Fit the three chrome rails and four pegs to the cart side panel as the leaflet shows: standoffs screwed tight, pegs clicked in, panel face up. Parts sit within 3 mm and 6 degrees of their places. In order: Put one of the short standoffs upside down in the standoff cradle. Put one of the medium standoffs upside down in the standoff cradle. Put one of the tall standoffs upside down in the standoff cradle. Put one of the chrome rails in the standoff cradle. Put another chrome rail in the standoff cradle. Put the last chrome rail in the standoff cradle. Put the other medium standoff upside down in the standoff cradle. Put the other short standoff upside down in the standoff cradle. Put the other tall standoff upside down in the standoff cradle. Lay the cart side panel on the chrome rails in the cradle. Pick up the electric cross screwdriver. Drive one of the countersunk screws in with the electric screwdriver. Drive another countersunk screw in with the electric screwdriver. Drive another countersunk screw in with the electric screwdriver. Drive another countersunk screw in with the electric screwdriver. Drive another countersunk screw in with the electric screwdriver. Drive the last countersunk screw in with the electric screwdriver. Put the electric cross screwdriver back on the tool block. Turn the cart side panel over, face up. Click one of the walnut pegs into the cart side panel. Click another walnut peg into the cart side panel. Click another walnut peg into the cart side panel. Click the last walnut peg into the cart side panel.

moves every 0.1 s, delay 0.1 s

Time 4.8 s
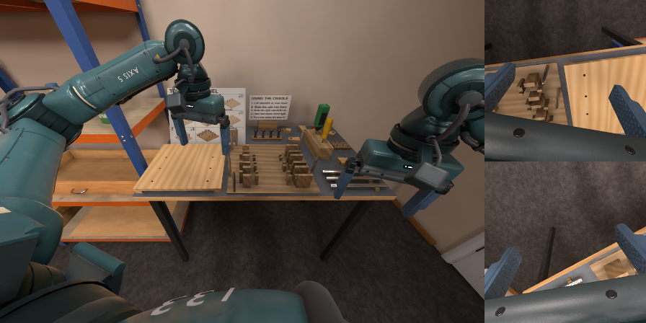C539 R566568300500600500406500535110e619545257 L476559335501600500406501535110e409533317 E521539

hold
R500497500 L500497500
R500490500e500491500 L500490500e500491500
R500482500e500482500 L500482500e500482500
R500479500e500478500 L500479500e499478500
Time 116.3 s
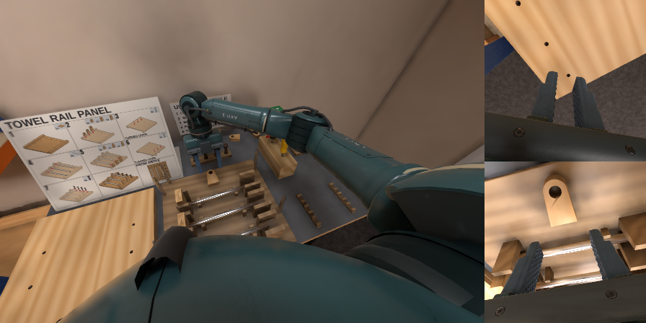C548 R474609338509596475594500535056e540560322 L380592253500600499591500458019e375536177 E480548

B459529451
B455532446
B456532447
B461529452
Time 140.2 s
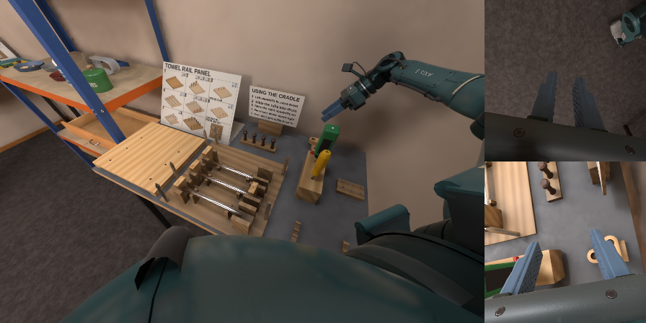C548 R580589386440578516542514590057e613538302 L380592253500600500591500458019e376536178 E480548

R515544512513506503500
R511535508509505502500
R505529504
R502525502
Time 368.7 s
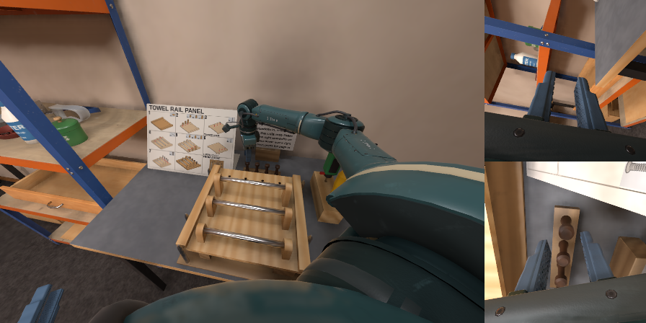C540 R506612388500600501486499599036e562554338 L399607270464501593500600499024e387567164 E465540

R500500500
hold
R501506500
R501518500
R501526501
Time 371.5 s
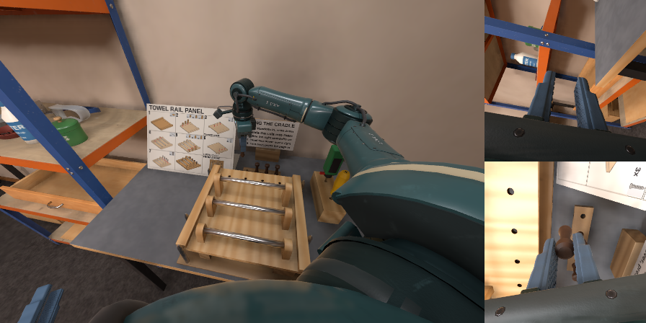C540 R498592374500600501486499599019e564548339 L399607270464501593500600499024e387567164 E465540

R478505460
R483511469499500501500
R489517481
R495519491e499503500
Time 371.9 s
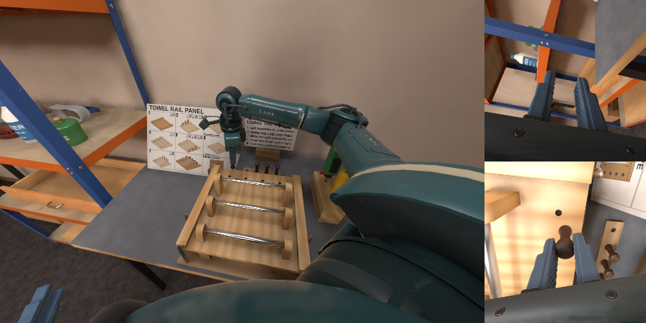C540 R491596361500600500486500599019e562550339 L399607270464501593500600499024e387567164 E465540

R499514497e500500500
Re500500500
hold
hold
R496501501
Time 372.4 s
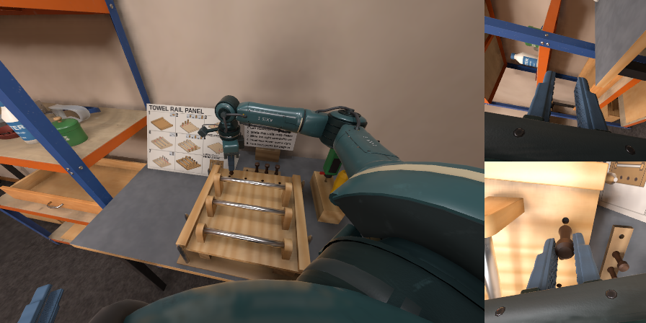C540 R490600360500600500486500599019e562551339 L399607270464501593500600499024e387567164 E465540

R493503501
R494505501
R498505501
R500505500
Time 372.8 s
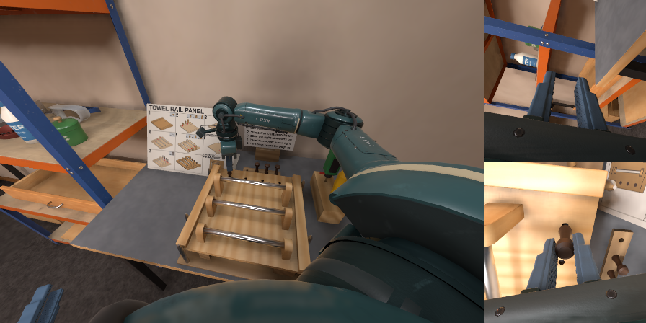C540 R488601360500600500486500599019e560551339 L399607270464501593500600499024e387567164 E465540

R500506500
R500509500
R500512500
R500515500
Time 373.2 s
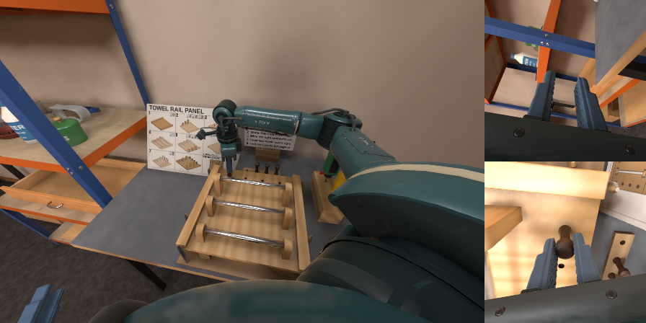C540 R488603361500600500486500599019e560552339 L399607270464501593500600499024e387567164 E465540

R500517500
R501515500
hold
hold
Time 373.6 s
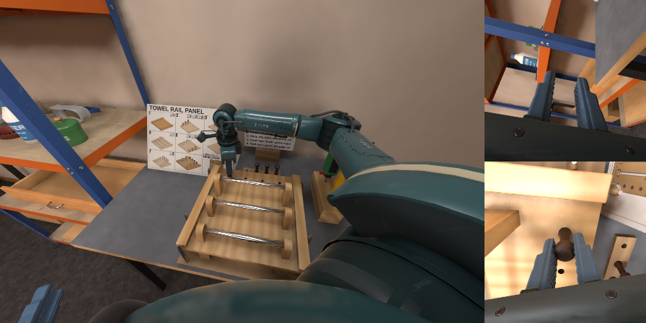C540 R488606361499600501486499599019e560553339 L399607270464501593500600499024e387567164 E465540

hold
R502504500
R502499500
R501498500
hold
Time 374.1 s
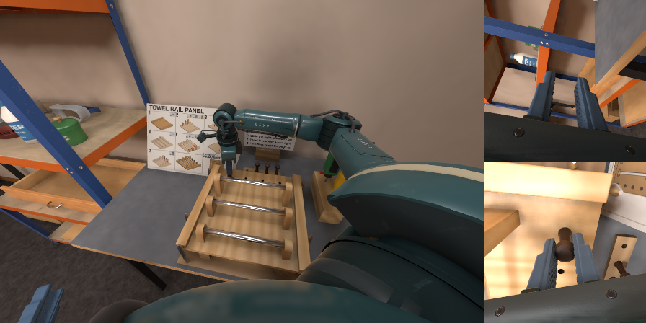C540 R488605360500600500486500599019e561553339 L399607270464501593500600499024e387567164 E465540

hold
hold
R500499500500500500517
R500498500
R500493500
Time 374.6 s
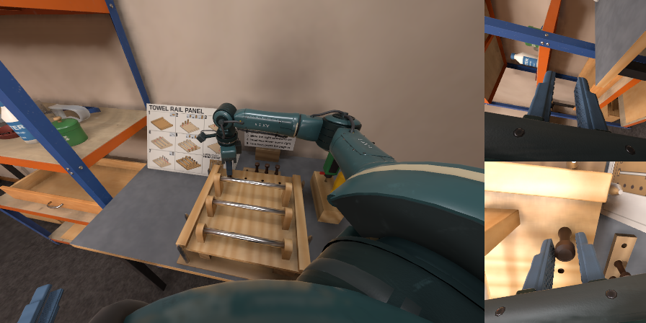C540 R488605361499600500486500599034e560553339 L399607270464501593500600499024e387567164 E465540

R500486500
R500483500
R501483502
R508484508
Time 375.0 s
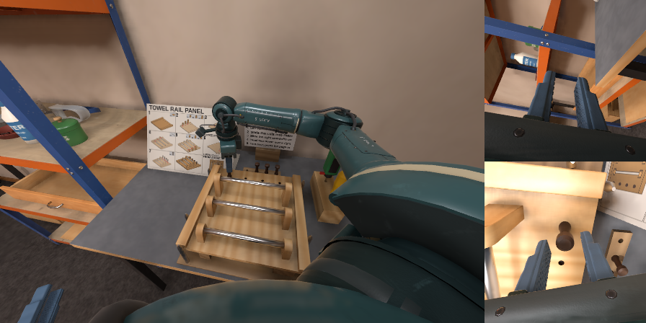C540 R488599361499600500486500599036e560551339 L399607270464501593500600499024e387567164 E465540

R516484515500500499500
R526483524
R532485530
R536496532
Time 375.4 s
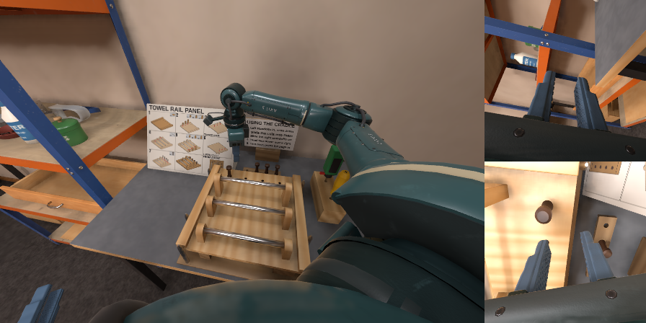C540 R498592370500600500486500599036e566547338 L399607270464501593500600499024e387567164 E465540

R535509532
R532523529
R527531525
R521532519
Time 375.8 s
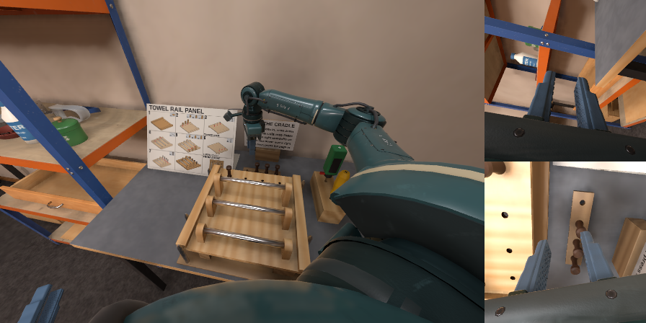C540 R512600382500600500486500599036e571549336 L399607270464501593500600499024e387567164 E465540

R516527514
R510522509
R506518505
R502511502
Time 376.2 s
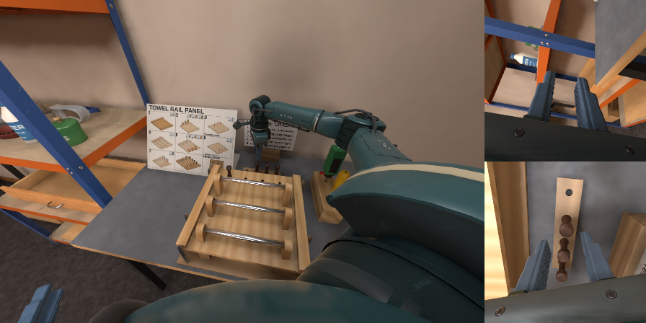C540 R517610387500600500486500599036e572552336 L399607270464501593500600499024e387567164 E465540

hold
R500500500
R500500500500501500500
hold
hold
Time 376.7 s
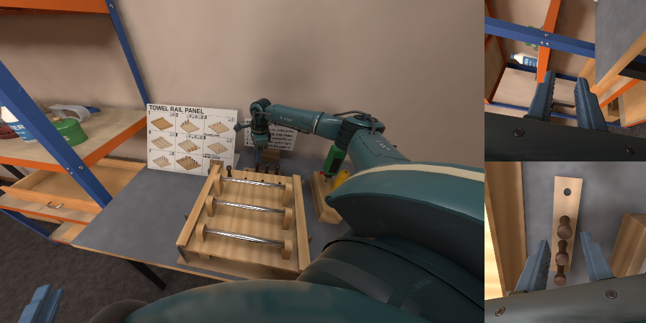C540 R517611387500600500487500599036e572552336 L399607270464501593500600499024e387567164 E465540

R501513499
R501525499
R501530499
R500525500
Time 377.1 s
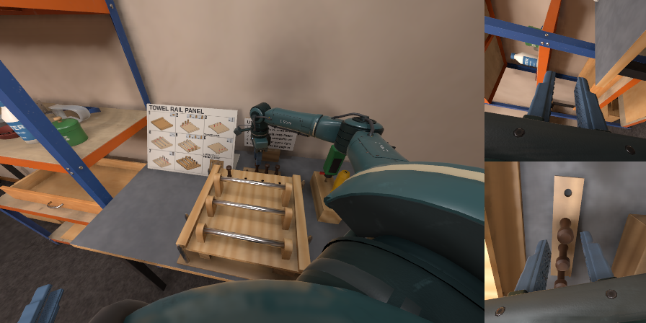C540 R517617387500600500487500599036e571555335 L399607270464501593500600499024e387567164 E465540

R500515500
hold
hold
R500499500500500500464
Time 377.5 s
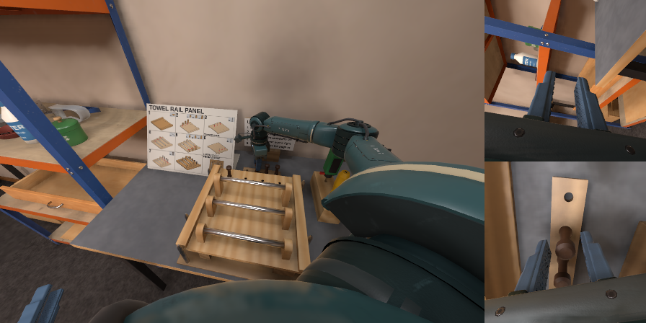C540 R517623387500600500487500599036e571557335 L399607270464501593500600499024e387567164 E465540

hold
R500500500
hold
hold
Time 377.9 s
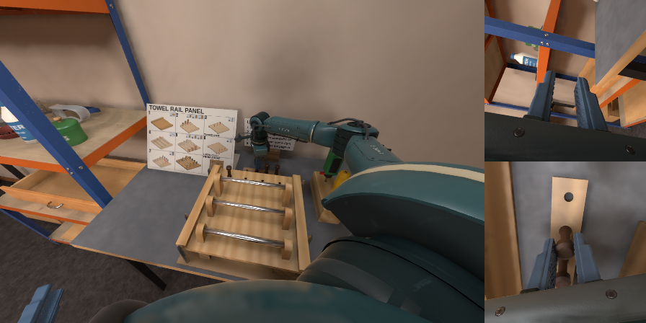C540 R517623387500600500487500599020e571557335 L399607270464501593500600499024e387567164 E465540

hold
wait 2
R500487500
R500473500
R500459500
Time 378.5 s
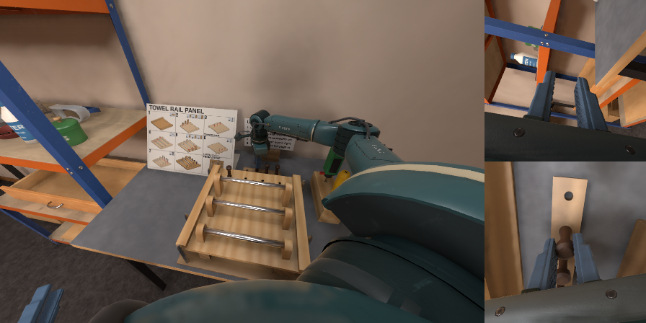C540 R517617387500600500487500599019e571555335 L399607270464501593500600499024e387567164 E465540

R499452498
R496449490500500500500
R491453479
R485470463
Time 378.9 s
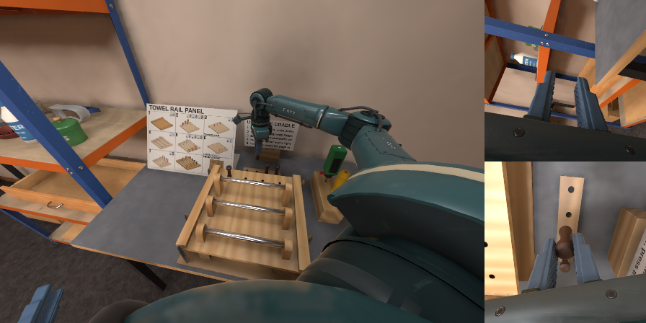C540 R515597382500600501487499599019e574548335 L399607270464501593500600499024e387567164 E465540

R481487452e508495497
R480499449e507498497
R482504454e502501499
R487512468e502503499
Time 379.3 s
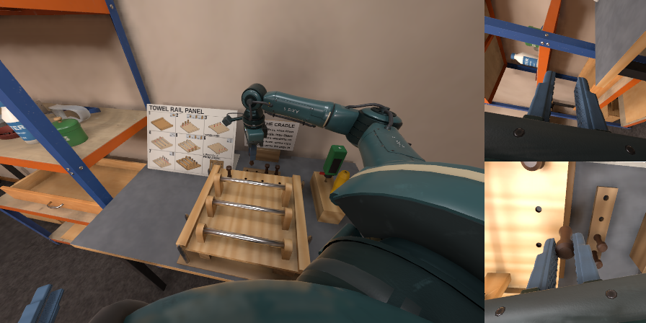C540 R508594362500600501487499599019e577548334 L399607270464501593500600499024e387567164 E465540

R493518482e501506499
R497514493e499504500
hold
hold
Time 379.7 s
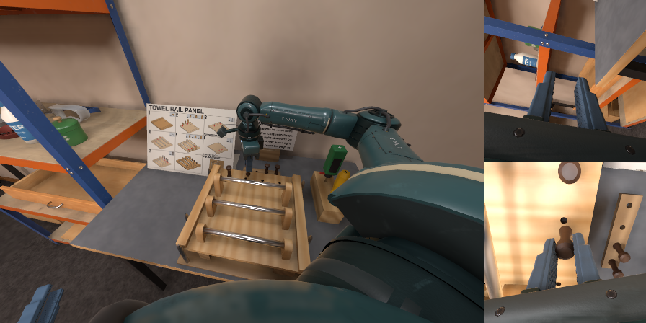C540 R506599358500600500487500599019e577549334 L399607270464501593500600499024e387567164 E465540

hold
R497503499
R494506498
R495508499
R498507500
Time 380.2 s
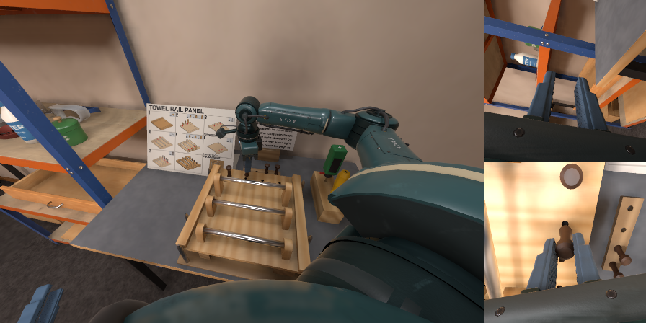C540 R504600357500600500487500599019e575549335 L399607270464501593500600499024e387567164 E465540

R500506500
R500506500
R500509500
R500512500
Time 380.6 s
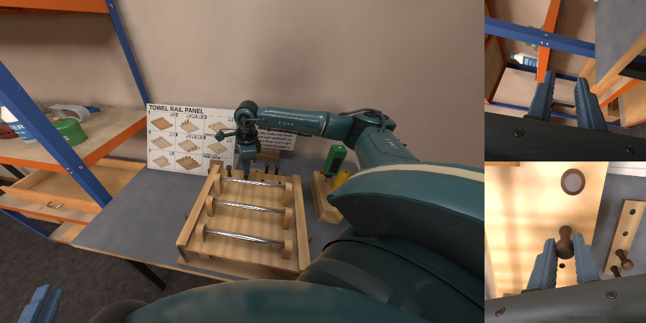C540 R504603358500600501487500599019e575550335 L399607270464501593500600499024e387567164 E465540

R501516500
R501518499
R502515499
hold
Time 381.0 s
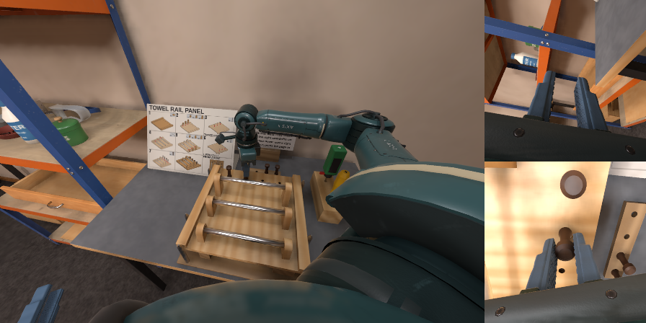C540 R504606358500600501487499599020e575551335 L399607270464501593500600499024e387567164 E465540

hold
hold
R501503499
R501499499
R501498499
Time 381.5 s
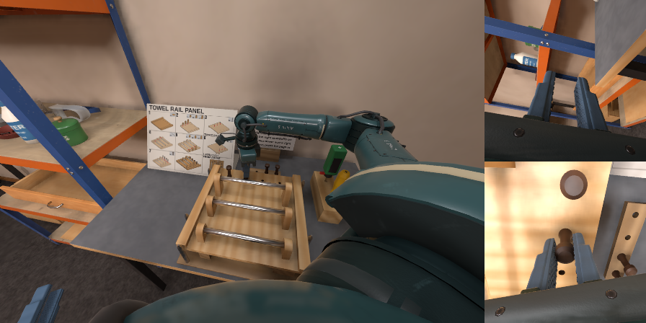C540 R504606357500600501487499599019e575551334 L399607270464501593500600499024e387567163 E465540

hold
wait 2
R501499500500500500517
R500498500
R500492500
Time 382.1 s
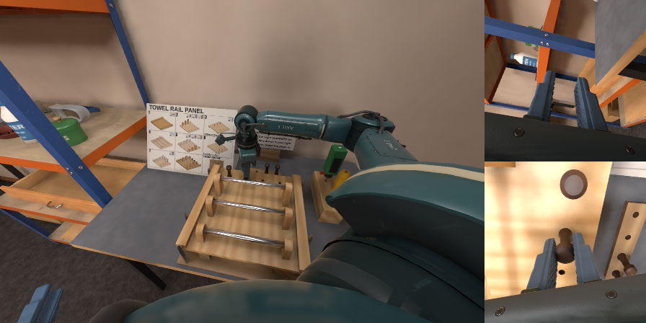C540 R504606357500600501487499599025e576551334 L399607270464501593500600499024e387566164 E465540

R499486500
R500483500
R502483502
R509481510
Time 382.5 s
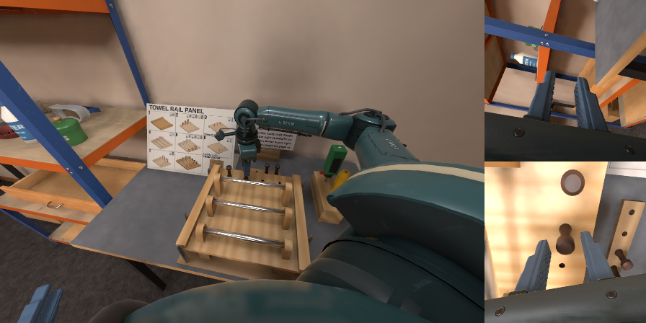C540 R504600357500600501487499599036e576549334 L399607270464501593500600499024e387567164 E465540

R518481521
R528483532
R535490539
R536507540
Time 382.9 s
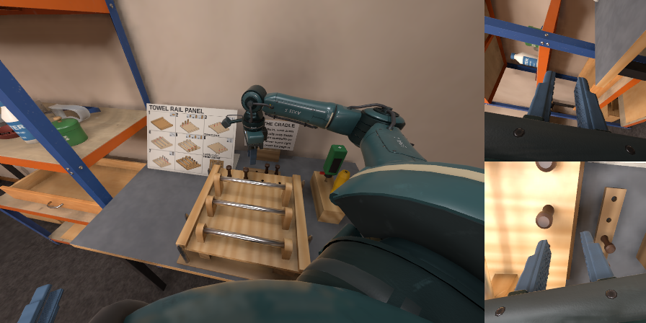C540 R513592368500600500487500599036e580546333 L399607270464501593500600499024e387567164 E465540

R532525536
R526535529500500499500
R520535521
R512531513500500500500
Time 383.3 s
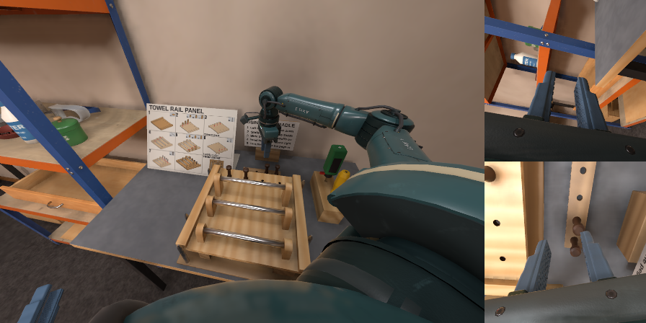C540 R525602382500600500487500599036e581549332 L399607270464501593500600499024e387567164 E465540

R507524508
R503513504
R501505501
hold
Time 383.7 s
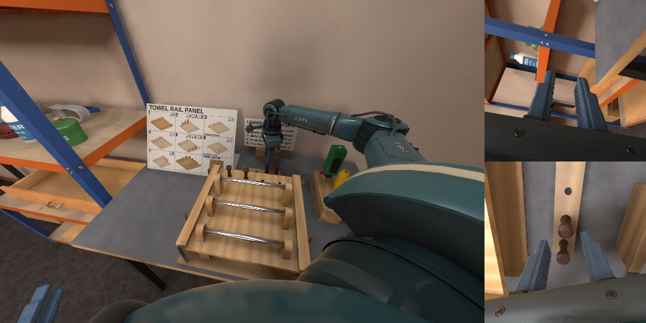C540 R528611385500600500487500599036e581551332 L399607270464501593500600499024e387567164 E465540

hold
R500512500
R500524500
R500529499
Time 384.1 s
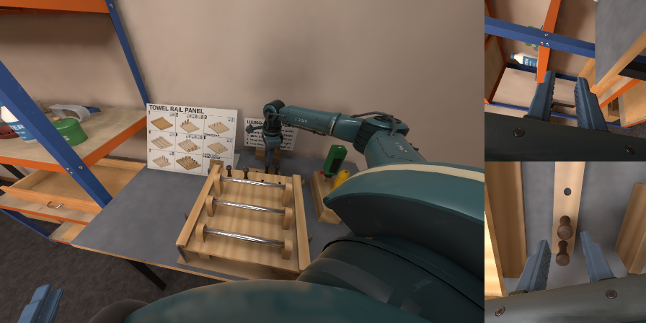C540 R528614385500600500487500599036e581553332 L399607270464501593500600499024e387567164 E465540

R500524499
R500514500
hold
R500500500
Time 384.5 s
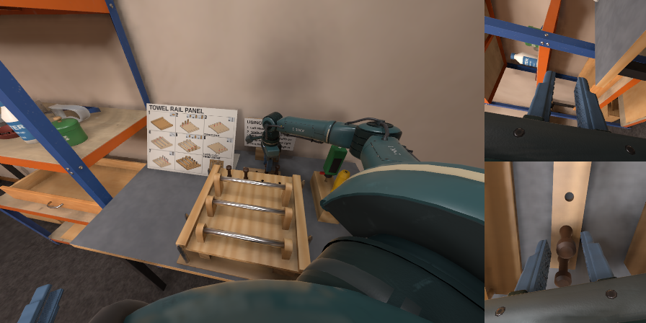C540 R528623385500600500487500599036e580555332 L399607270464501593500600499024e387567164 E465540

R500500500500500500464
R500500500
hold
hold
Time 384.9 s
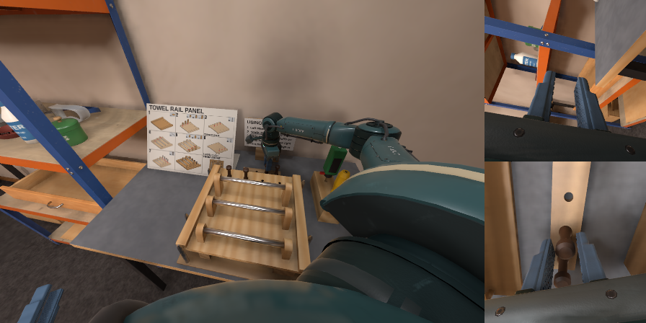C540 R528623385500600500487500599020e580555332 L399607270464501593500600499024e387567164 E465540

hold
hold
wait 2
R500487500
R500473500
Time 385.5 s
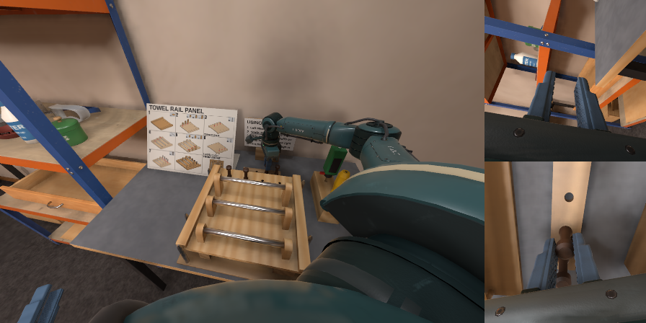C540 R528621385500600500487500599019e580554331 L399607270464501593500600499024e387567164 E465540

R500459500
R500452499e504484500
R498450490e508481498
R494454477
